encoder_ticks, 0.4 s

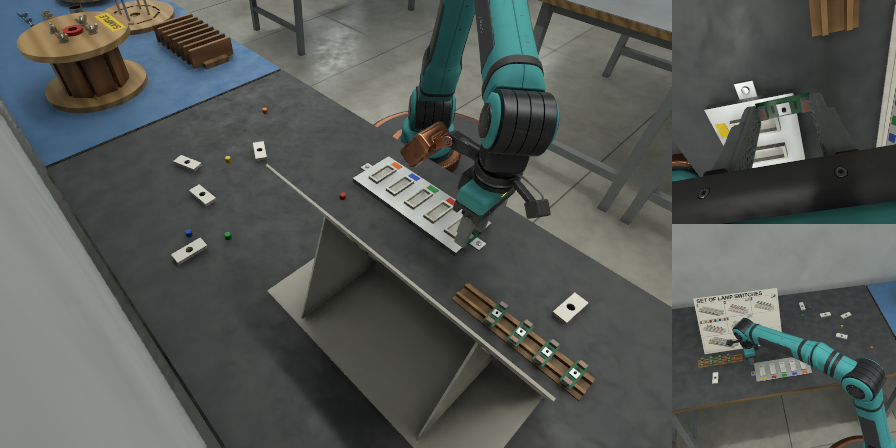R joints -53 16 89 -3 75 133, 528 588 73, 4 -4 -100, 98 19 3, 47. Base. Camera 987 883 636, -35 -57 -74, -84 54 -1
1451,2231,3060,2009,2905,3558,47,0,0,2048

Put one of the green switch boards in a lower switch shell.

1447,2176,3164,1987,2873,3592,42,0,0,2048
